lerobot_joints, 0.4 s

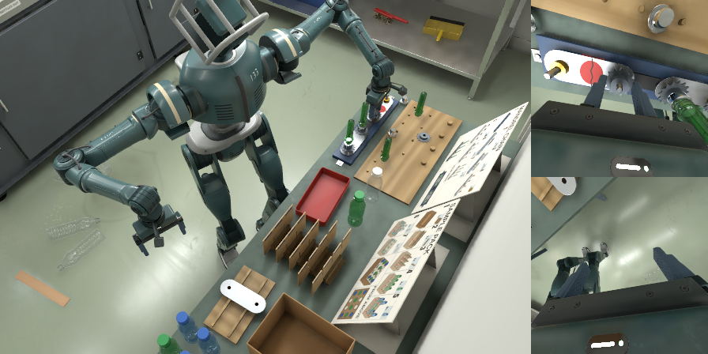R joints 66 87 -56 114 -87 100 -153, 356 -419 198, 0 0 -100, 0 -100 0, 110. L joints 85 113 -104 117 83 -73 25, 233 516 58, -1 0 -100, 34 -94 0, 44. Torso joints 431. Base. Camera 1091 -471 1350, -52 29 -80, 55 83 -6
{"right_j1.pos": 66.2, "right_j2.pos": 87.0, "right_j3.pos": -55.8, "right_j4.pos": 114.4, "right_j5.pos": -86.7, "right_j6.pos": 100.0, "right_j7.pos": -152.6, "right_grip.pos": 100, "left_j1.pos": 85.0, "left_j2.pos": 112.6, "left_j3.pos": -104.5, "left_j4.pos": 117.1, "left_j5.pos": 82.8, "left_j6.pos": -72.5, "left_j7.pos": 25.5, "left_grip.pos": 40, "t1.pos": 431.3, "forward.pos": 0.0, "left.pos": 0.0, "turn_left.pos": 0.0}

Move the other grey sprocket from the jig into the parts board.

{"right_j1.pos": 66.2, "right_j2.pos": 86.9, "right_j3.pos": -55.8, "right_j4.pos": 114.4, "right_j5.pos": -86.7, "right_j6.pos": 100.0, "right_j7.pos": -152.6, "right_grip.pos": 100, "left_j1.pos": 85.0, "left_j2.pos": 112.6, "left_j3.pos": -104.5, "left_j4.pos": 117.1, "left_j5.pos": 82.8, "left_j6.pos": -72.6, "left_j7.pos": 25.5, "left_grip.pos": 17, "t1.pos": 431.3, "forward.pos": -0.2, "left.pos": -0.1, "turn_left.pos": 0.0}
